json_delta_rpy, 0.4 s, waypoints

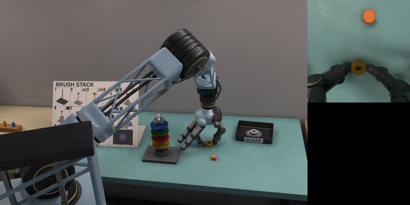R 537 -606 25, 0 0 -100, -2 100 0, 30, tips 0 -28 176, 30 124 158, 0 25 178, -30 122 159. Camera -808 -191 975, 88 -12 -47, -18 -98 -8

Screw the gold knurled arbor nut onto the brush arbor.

{"arm": {"position": {"x": -9.7, "y": 4.8, "z": 16.1}, "rotation": {"roll": 0.0, "pitch": 0.0, "yaw": 3.4}, "grip": 0.08, "thumb": {"thumb_x": 0.0, "thumb_y": 14.0, "thumb_z": -4.8}, "index": {"index_x": 0.0, "index_y": -9.4, "index_z": 7.9}, "middle": {"middle_x": 0.0, "middle_y": -23.7, "middle_z": -8.4}, "ring": {"ring_x": 0.0, "ring_y": -8.7, "ring_z": 6.5}}}
